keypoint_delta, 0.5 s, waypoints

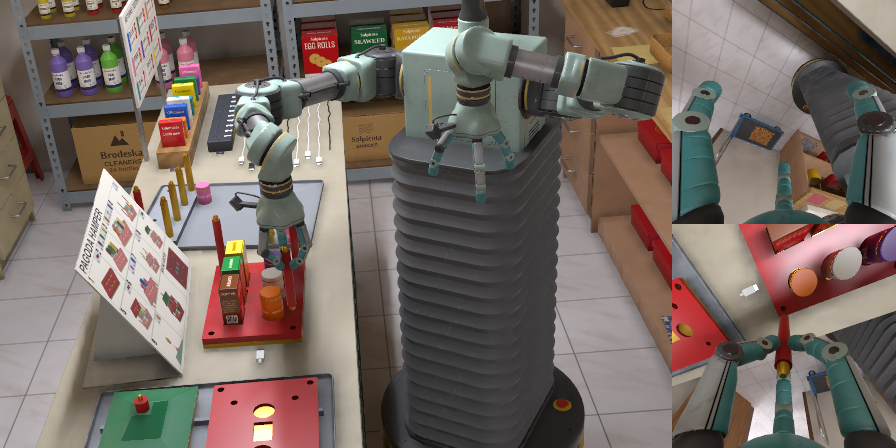R -173 942 1564, 0 100 1, 78 0 63, 12, tips 0 -14 146, 11 7 146, -14 7 145. L 191 795 1574, 0 100 0, -87 0 49, 142, tips 0 82 147, 71 -41 147, -71 -41 147. Base. Camera 1124, -4 49 87, 100 8 0

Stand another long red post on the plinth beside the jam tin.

R499508501509500506491500490t500512494i484491490m517490489 L499500500501500501501500501 B500500500
